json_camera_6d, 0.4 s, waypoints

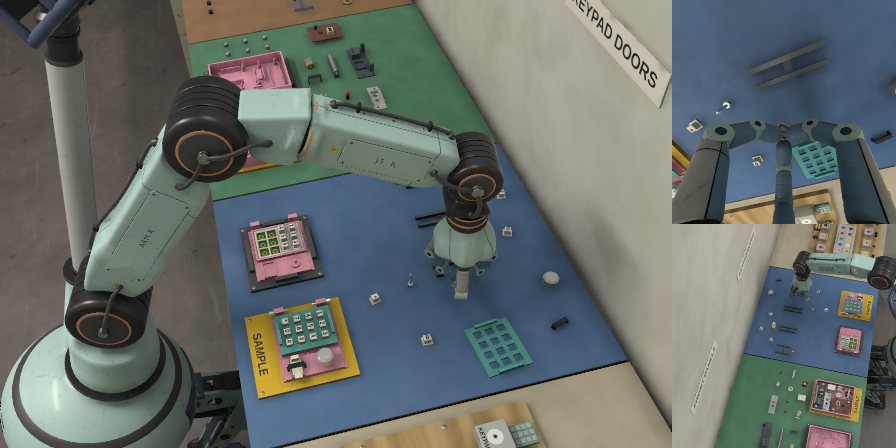R 198 92 1100, 7 66 75, 80 41 -44, 7, tips 0 -11 133, 10 5 133, -11 6 133. Base. Camera 936, -6 -67 -74
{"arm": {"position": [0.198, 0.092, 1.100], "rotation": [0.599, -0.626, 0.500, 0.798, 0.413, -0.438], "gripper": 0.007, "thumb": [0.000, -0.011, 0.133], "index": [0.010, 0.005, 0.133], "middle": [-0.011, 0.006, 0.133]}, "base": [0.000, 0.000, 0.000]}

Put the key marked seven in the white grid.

{"arm": {"position": [0.071, 0.049, 1.141], "rotation": [0.290, -0.731, 0.617, 0.955, 0.175, -0.241], "gripper": 0.000, "thumb": [0.000, -0.006, 0.128], "index": [0.002, 0.001, 0.127], "middle": [-0.002, 0.002, 0.126]}, "base": [0.000, 0.000, 0.000]}
